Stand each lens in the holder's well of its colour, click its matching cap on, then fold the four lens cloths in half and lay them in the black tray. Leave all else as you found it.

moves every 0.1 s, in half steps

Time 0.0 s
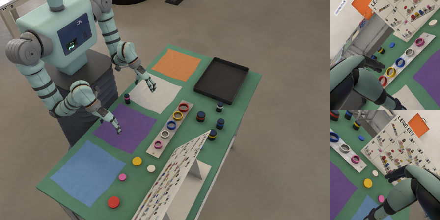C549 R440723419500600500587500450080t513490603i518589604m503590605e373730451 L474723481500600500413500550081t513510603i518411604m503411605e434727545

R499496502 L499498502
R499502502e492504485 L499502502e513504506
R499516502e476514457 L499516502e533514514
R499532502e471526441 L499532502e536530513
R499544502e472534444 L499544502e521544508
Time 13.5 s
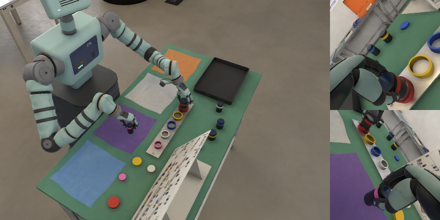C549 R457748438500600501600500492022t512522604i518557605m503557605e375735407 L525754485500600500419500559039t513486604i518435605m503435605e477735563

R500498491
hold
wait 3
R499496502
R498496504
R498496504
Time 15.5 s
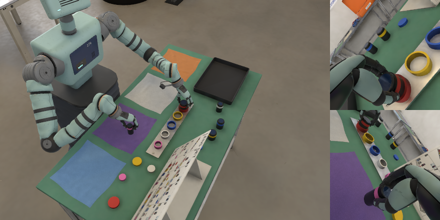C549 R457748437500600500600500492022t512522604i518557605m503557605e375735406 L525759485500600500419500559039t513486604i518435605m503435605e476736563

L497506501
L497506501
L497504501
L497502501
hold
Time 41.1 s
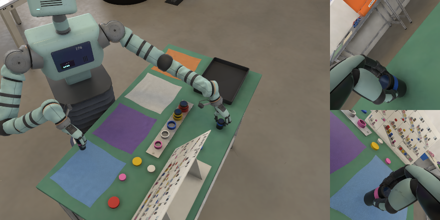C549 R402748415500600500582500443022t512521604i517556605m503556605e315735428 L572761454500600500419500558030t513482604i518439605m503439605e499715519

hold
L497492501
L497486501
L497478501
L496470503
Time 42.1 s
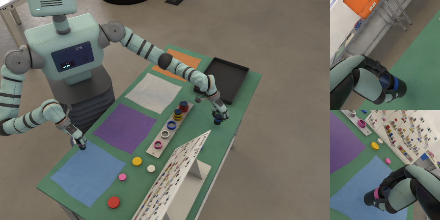C549 R402748415500600500582500443022t512521604i517556605m503556605e315735428 L566751454501600500419500559030t513482604i519439605m504439605e500717524

L439492502
L434494503499502502500
L432494503
L430496502500502500500
L433496501502504501500
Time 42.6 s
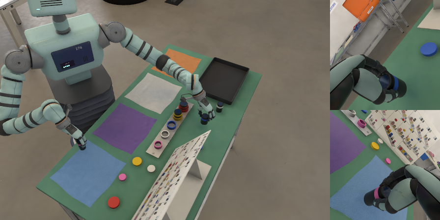C549 R402748415500600500582500443022t512521604i517556605m503556605e315735428 L548750454501600500420501560030t513482604i519439605m504439605e497725532

L433496501
L430496502
L432494503499502502500
L432496503
L432496503502502501500e488516507
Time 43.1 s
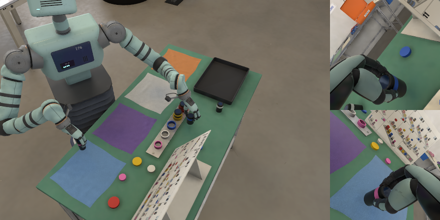C549 R402748415500600500582500443022t512521604i517556605m503556605e315735428 L530750454501600500421501561030t513482604i519439605m504439605e492732536

L433496501502504501500
L433496501
L433496501499502502500
L437498501
L444498502
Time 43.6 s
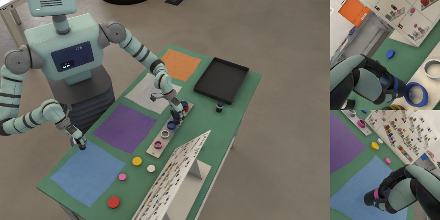C549 R402748415500600500582500443022t512521604i517556605m503556605e316735428 L513750454500600499422501563030t513482604i519439605m504439605e488737537

L459502502502502501500
L472506502
L486508502
L495510502t504471490
L497506501
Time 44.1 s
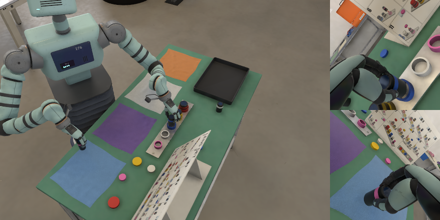C549 R402748415500600500582500443022t512521604i517556605m503556605e316735428 L508753454500600500423500563030t513482604i519439605m504439605e485739537

L497502501
L499498502
hold
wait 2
L499498502
L499500502
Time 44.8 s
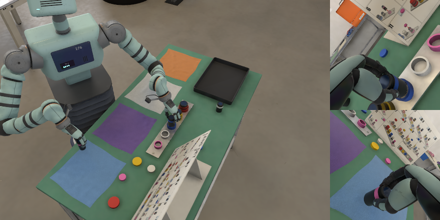C549 R402748415500600500582500443022t512521604i517556605m503556605e315735428 L508753454500600500423500563030t514482604i519439605m504440605e485739537

L499502502
L499504502499500497500
Ri500481493m501491496 L499506502
L499506502
L499506502
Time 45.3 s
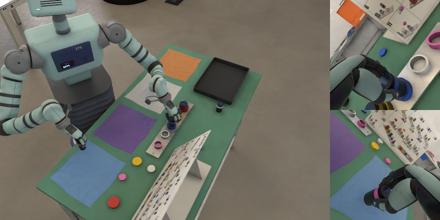C549 R402748415500600500582500443022t511522604i519556605m503556605e315735428 L508756454501600500423501563030t514482604i519439605m504440605e485740538

L499508502
L499508502
L497508501
L497508501
L499504502
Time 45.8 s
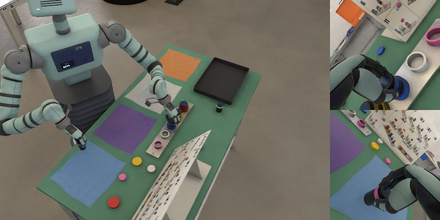C549 R402748415500600500582500443022t511522604i520556605m503556605e315735428 L508759454501600500423501563030t514482604i519439605m504440605e484740539

Rt505527490 L499500502
hold
hold
Lt501485497i499510498m500506499
Lt500501500i500501500m500501500
L499496502i500499500m500499500
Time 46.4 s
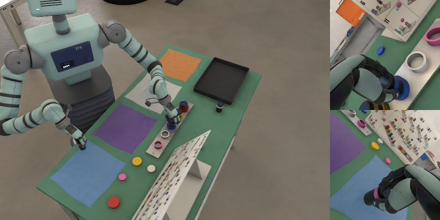C549 R402748415500600500582500443022t512521604i520556605m503556605e316735428 L508759454501600500423501563032t514483605i518439605m503439605e484740539

Lt500501500i500498500m500498500
L499494502t500501500i500498500m500497500
L499488502t500502500i500497500m500497500
L497478501t499508500i500492500m500492500
L497470501t499510500i500490500m500491500
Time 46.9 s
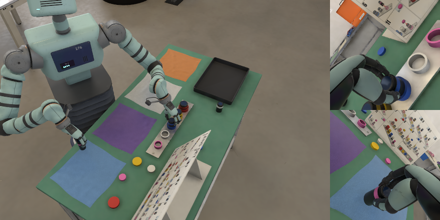C549 R402748415500600500582500443022t512521604i520556605m503556605e316735428 L508757454501600500423501563040t514487605i519435605m503435605e484740539

L501464503t499508500i499493500
L505460504t499504500
L516466508
Rt505527490i497481493 L531474515500498500500
L545484522t500499500
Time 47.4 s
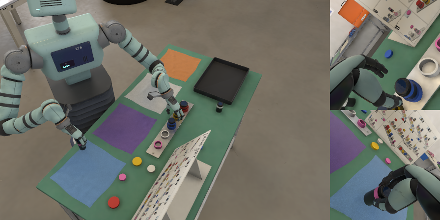C549 R402748415500600500582500443022t512521604i519556605m503556605e315735428 L512748456501600500422501563055t513495605i518428605m503428605e487737538

L557492525500496500500
L564496529500496500500
L566496530500496500500
L566496530500496500500
L566496530500496500500
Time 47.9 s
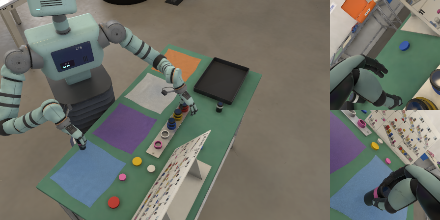C549 R402748415500600500582500443022t514521604i517556605m503555604e315735429 L530748463500600500420500560054t513494605i518428605m503428605e492733544

L564498529501496498500
L564498529499494497500
L566496530
L567496528500496500500
L567494528500496500500
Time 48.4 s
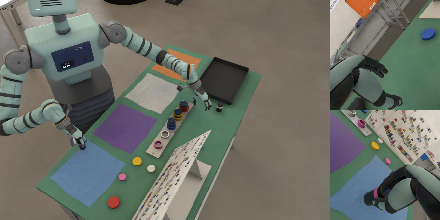C549 R402748415500600500582500443022t514521604i517556605m503555604e315735429 L548748471500600500418500557054t513494605i518428605m503428605e496728547

Rt502527490m501492497 L564496529500496500500
L564496529499496497500
L562496528499494497500
L562496528
L558498526500496500500
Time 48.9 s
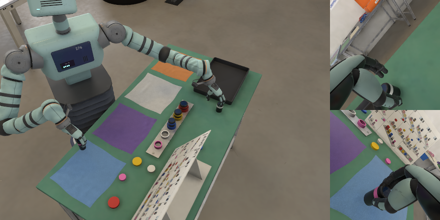C549 R402748415500600500582500443022t514521604i517556605m503556604e315735428 L566748479500600500416500554054t513494605i518428605m503428605e499722546

Rt501527490 L546502520
L533508514499498497500
L518512509
L505512504501498498500
L497510501
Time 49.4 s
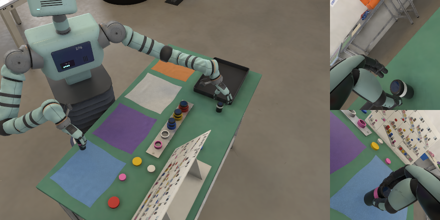C549 R402748415500600500582500443022t513521604i517556605m503556605e315735428 L575752483500600500415500552054t513494605i518428605m503428605e501720544

L497506501
L497500501
hold
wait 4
L496496500
hold
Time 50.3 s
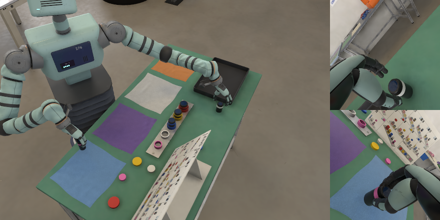C549 R402748415500600500582500443022t513521604i517556605m503556605e315735428 L575753483500600500415500552054t513494605i518428605m503428605e500720544

hold
Rt501527490m501492497
hold
hold
L498500499t500501500
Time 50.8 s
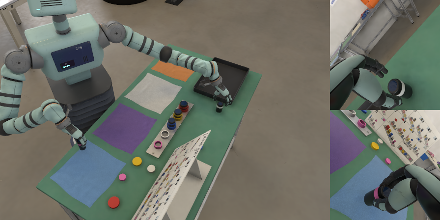C549 R402748415500600500582500443022t511521604i517556605m504556605e315735428 L575753483500600500415500552054t513494605i518428605m503428605e500720544

L498504499t500499500
L497508501t500498500i500502500m500502500
L497512501t500497500
L497514501t500489499i500508499m500504499
L497514501t500497500i500502500m500502500
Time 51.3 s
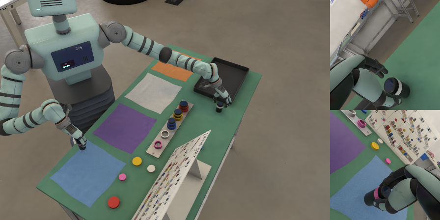C549 R402748415500600500582500443022t511521604i517556605m504556605e315735428 L575757483500600500415500552048t513491605i518430605m503430605e500721543

L497514501t500492500i500506500m500504500
L496508503t500502500i500499500m500501500
L497502501
L497500501i500498500
hold
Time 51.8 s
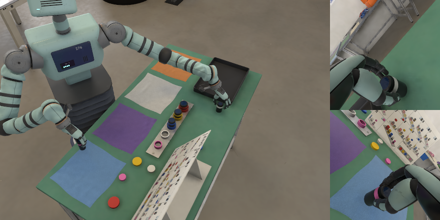C549 R402748415500600500582500443022t511521604i517556605m504556605e315735428 L575760483500600500415500552044t513488604i518433605m503432605e499722543

hold
Lt500497500i500503500m500502500
Lt500495500i500505500m500505500
Lt500495500i500505500
Lt500495500i500505500m500505500
Rt504527490 Lt500496500i500505500m500504500
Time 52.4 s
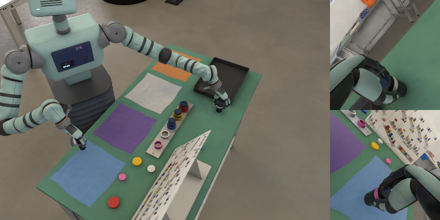C549 R402748415500600500582500443022t511521604i517556605m504556605e315735428 L575760483500600500415500552035t513484604i518437605m503437605e499722543

Lt500496500i500505500m500504500
Lt500496500i500505500m500504500
Lt500501500i500499500m500504500
Li500499500m500504500
Lt500493499i500505499m500501500
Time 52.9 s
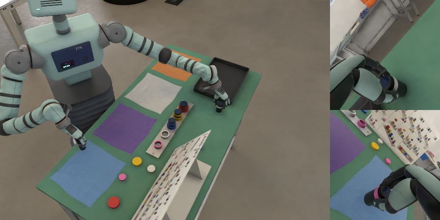C549 R402748415500600500582500443022t512521604i517556605m504556605e315735428 L575760483500600500415500552031t513484605i518440605m503441605e499722543

Lt501481495i500512497m500504498
Lt501479495i500513497
Lt501480495i499513497m500505498
Lt502479494i499514496m500506498
hold
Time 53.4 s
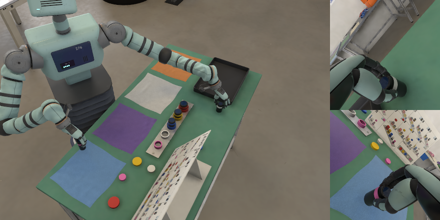C549 R402748415500600500582500443022t512521604i517556605m504556605e315735428 L575760483500600500415500552027t512481604i518442605m503441605e499722543

hold
L497490501
L497486501
L497476501
L496468500
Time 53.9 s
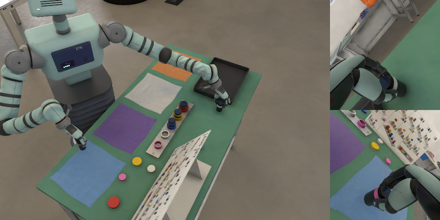C549 R402748415500600500582500443022t512521604i517556605m504556605e315735428 L575757483500600500415500552027t512481604i518442605m503441605e500722543

L492464498
L487462494500502500500t503477493i499516495m501507498
L475468483t503474491i499517494m501508497
L460476472500504500500t504472490i499519494m501509497
L449486462
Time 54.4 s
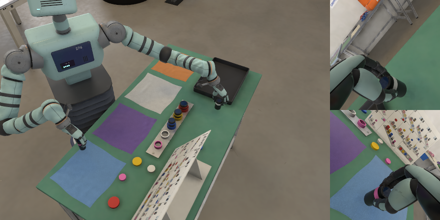C549 R402748415500600500582500443022t512521604i517556605m504556605e315735429 L570750479500600500415500553027t512481604i518442605m503441605e500721544

L441492456500506500500
L438492454i499519493
L438492454499506502500
L438494454499506502500
L438494454500506500500
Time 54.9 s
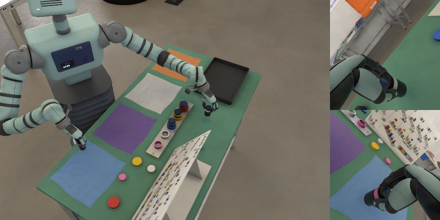C549 R402748415500600500582500443022t512521604i517556605m504556605e316735428 L554749466500600500418500557027t513480604i517442605m503441605e497725540

L437492452500506500500
L437492452500506500500
L438494454500506500500
L438494454499506502500
L438494454499506502500
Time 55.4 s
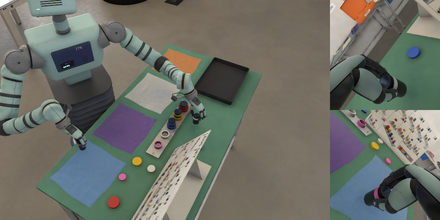C549 R402748415500600500582500443022t512521604i517556605m504556605e316735428 L538748452500600500421500562026t513481604i517442605m503441605e494729532

L438494454
Rt505527490m500492497 L438494454500504500500
L439494457500506500500
L437494465499506502500
L436494476499506502500
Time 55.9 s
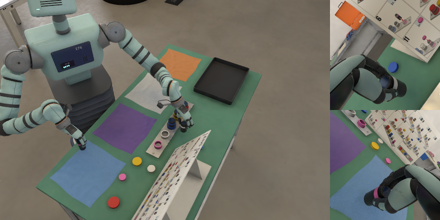C549 R402748415500600500582500443022t513521604i517556605m503556605e316735428 L521748440500600500424500565026t513481604i517442605m503441605e489732523

L435496488
L434498499500504500500
L436500504500504500500
L439502506500504500500
Rt502527490 L454504504
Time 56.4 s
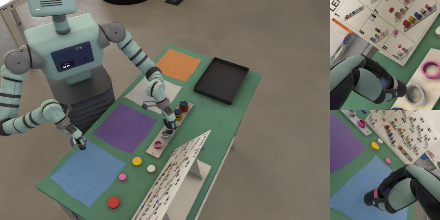C549 R402748415500600500582500443022t513521604i517556605m503556605e315735428 L504748438500600500427500568026t513481604i517442605m503441605e483737521

L470508503
L483510503t502472490
L494510504
L499506502
L499502502
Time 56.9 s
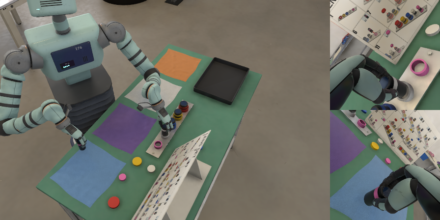C549 R402748415500600500582500443022t513521604i517556605m503556605e315735428 L499751438500600500427500569026t513481604i517442605m503441605e481739522

hold
hold
L499496502
hold
hold
hold
hold
L501498503
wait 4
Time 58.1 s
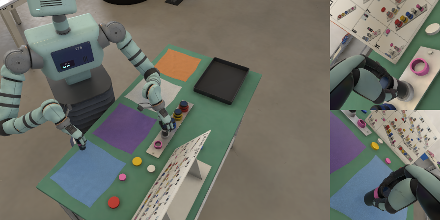C549 R402748415500600500582500443022t513521604i517556605m503556605e315735429 L500752438500600500427500569026t513481604i517442605m503441605e481740522

Rt501527490
L498498504
L497500505
L498502504
L499504502498500499500
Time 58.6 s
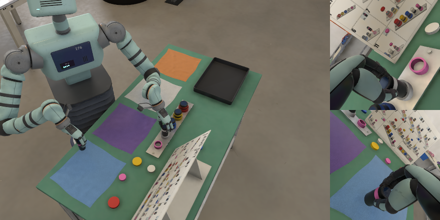C549 R402748415500600500582500443022t511521604i517556605m503556605e315735429 L500753439500600500427500569026t513481604i517442605m503441605e481740523

L499506502
L498506504
L498506504
L497506501
L497506501
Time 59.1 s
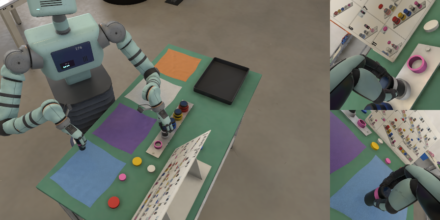C549 R402748415500600500582500443022t511522604i517556605m503556605e315735428 L499756439500600499427501569026t513481604i517442605m503441605e480741524

Rt504527490 L499506502
L501506503
L499506502
hold
L499500502
hold
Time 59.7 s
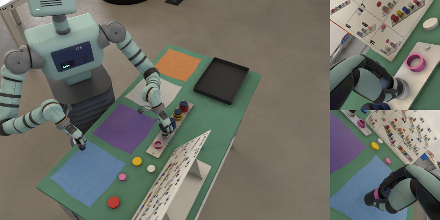C549 R402748415500600500582500443022t511521604i517556605m503556605e315735428 L499758439500600499427501569026t513481604i517442605m503441605e480741525

hold
Lt501478494i500515496m500507498
L499498502t500493498i500505499m500502499
L499496502t500501500i500499500m500499500
Lt500501500i500499500
L499494502t500501500i500498500m500498500
L499488502
L499480502t500503500i499496500m500496500
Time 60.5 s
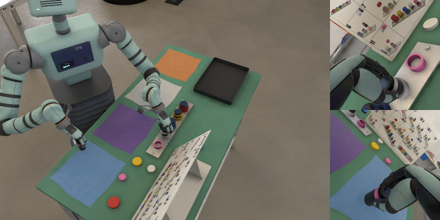C549 R402748415500600500582500443022t511521604i517556605m503556605e315735428 L500757439500600499427501569032t513483604i517439605m503439605e480741525

Rt505527490 L499472502t500505500i500496500m500496500
L499464502t500509500i500491500m500491500
L503462499t500502500i501497500m500497500
L514468498500502500500t500505500i501493500m500493500
L528476498500504500500t500502500i500498500m500498500
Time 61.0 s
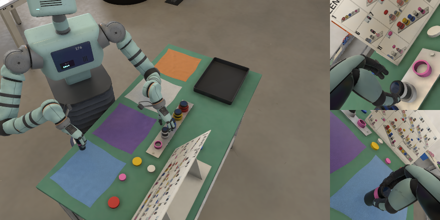C549 R402748415500600500582500443022t512521604i517556605m503556605e315735428 L501749438500600499428501569045t512489604i518432605m503432605e482739522

L543484494500506500500t500505500i500495500m500495500
L554492493500508500500t500502500i500499500m500499500
L560496491500508500500t500504500i500497500m500496500
L561498489500508500500m500498500
L560500487500508500500t500503500i500497500m500497500
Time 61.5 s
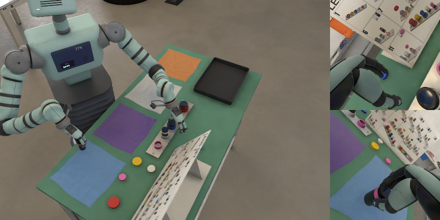C549 R402748415500600500582500443022t512521604i517556605m503556605e315735429 L516748436499600500433500574055t512494605i518427605m503427605e488732521

L558506486499506497500
L554512480499504497500
L550520475498504499500t500501500i500499500m500499500
L547524472
L546524469498502499500i500499500
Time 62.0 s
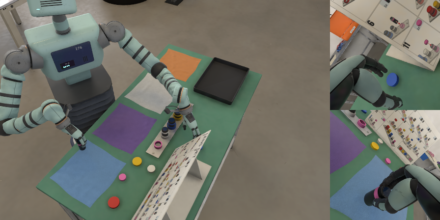C549 R402748415500600500582500443022t512521604i517556605m503556605e315735429 L531753430499600500436499577058t512496605i518425605m503425605e491726516

L543526472499502497500
L537526474499502497500
L529524481
L519524489
L507520495
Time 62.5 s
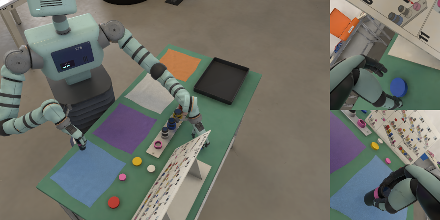C549 R402748415500600500582500443022t512521604i517556605m503556605e315735428 L541760424500600500437500578059t512496605i518425605m503425605e491720507

L501516498
L499510502
L499504502500502500500
hold
L496498503
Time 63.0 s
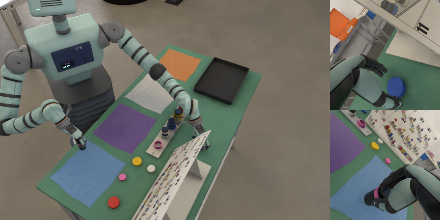C549 R402748415500600500582500443022t512521604i517556605m503556605e315735429 L542764423500600500438500578059t512496605i518425605m503425605e490720506

hold
hold
L499498502
L497502501
L496506503i500501500
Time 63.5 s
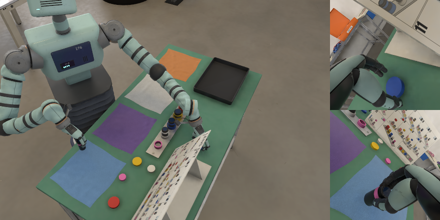C549 R402748415500600500582500443022t512521604i517556605m503556605e315735428 L541765423500600500438500578059t512496605i518425605m503425605e490720506

L496510503t500498500i500502500m500502500
L496512503t501496500
L496512503t501488500i500507500m500504500
L499510502t500498500i500501500m500501500
Rt502527490 L499506502t500490500i500507500m500505500
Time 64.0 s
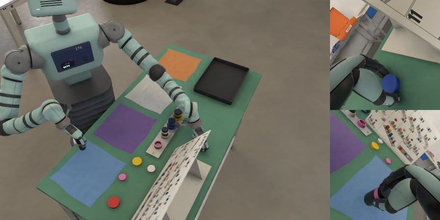C549 R402748415500600500582500443022t512521604i517556605m503556605e315735428 L541769423500600500438500578048t513489605i518430605m503428605e489721505

Lt500504500i500498500m501500500
Lt500504500
Lt500499500i500502500m500502501
Lt500496500i500505500m500505501
Lt500496500m500505500
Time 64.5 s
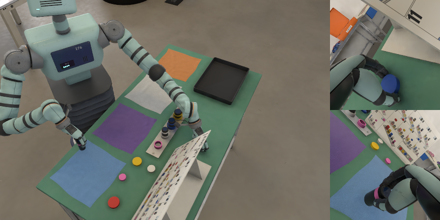C549 R402748415500600500582500443022t511521604i517556605m503556605e315735429 L541768423500600500438500578044t513488605i517433606m504430606e489720505

Lt500496500i500505500m500505500
Lt500496500i500505500m500506500
Li500505500m500505500
Lt500496500i500506500m500505500
Lt500501500i500501500m500506500
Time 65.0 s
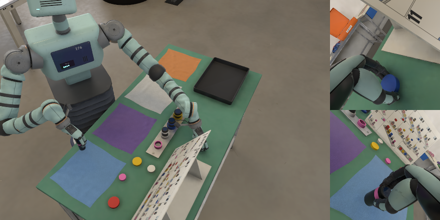C549 R402748415500600500582500443022t511521604i517556605m503556605e315735429 L541768423500600500438500578038t513486605i518437606m504435606e489721505

Lm500506500
Lt500499499i500503499m500501499
Lt501487498i500509498m500503499
Lt502475494i500516496m500507498
Lt503468490i499520494m500510497
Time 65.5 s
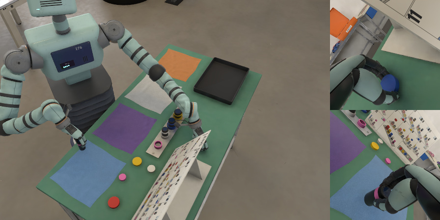C549 R402748415500600500582500443022t511521604i517556605m503556605e315735429 L541769423500600500438500578033t513484604i518439605m504438605e489721505

hold
Rt504527490 Li499520494m500511497
hold
hold
hold
L498494504
